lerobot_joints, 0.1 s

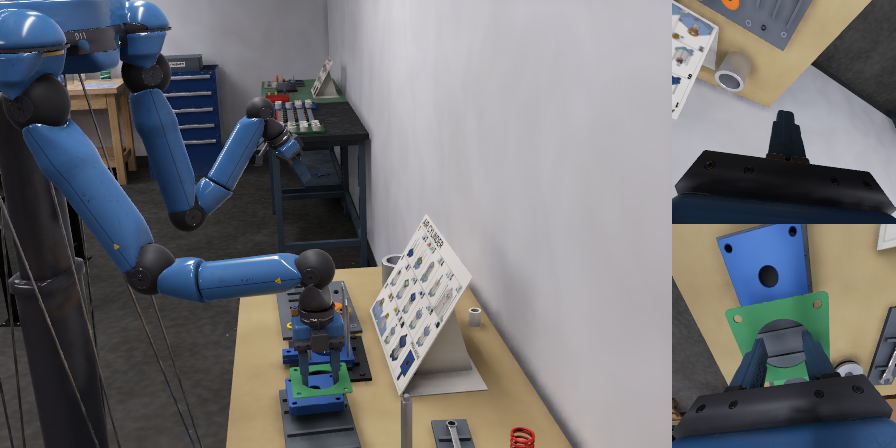R joints -3 23 75 0 -98 73, 579 -194 120, 1 0 -100, 94 33 0, 47. L joints 40 4 140 0 -113 0, 382 470 334, 40 33 -86, -64 77 0, 0. Torso joints 845. Base. Camera 894 -1370 843, -21 92 -32, 98 22 -3
{"right_j1.pos": -2.5, "right_j2.pos": 23.5, "right_j3.pos": 75.3, "right_j4.pos": -0.2, "right_j5.pos": -98.4, "right_j6.pos": 73.1, "right_grip.pos": 50, "left_j1.pos": 40.2, "left_j2.pos": 4.2, "left_j3.pos": 139.8, "left_j4.pos": 0.2, "left_j5.pos": -112.9, "left_j6.pos": 0.0, "left_grip.pos": 0, "t1.pos": 845.1, "forward.pos": 0.0, "left.pos": 0.0, "turn_left.pos": 0.0}

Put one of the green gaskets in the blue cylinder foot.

{"right_j1.pos": -7.7, "right_j2.pos": 23.5, "right_j3.pos": 81.0, "right_j4.pos": -0.1, "right_j5.pos": -104.4, "right_j6.pos": 78.7, "right_grip.pos": 54, "left_j1.pos": 40.2, "left_j2.pos": 4.2, "left_j3.pos": 139.8, "left_j4.pos": 0.3, "left_j5.pos": -112.9, "left_j6.pos": 0.0, "left_grip.pos": 0, "t1.pos": 845.1, "forward.pos": 0.0, "left.pos": 0.0, "turn_left.pos": 0.0}
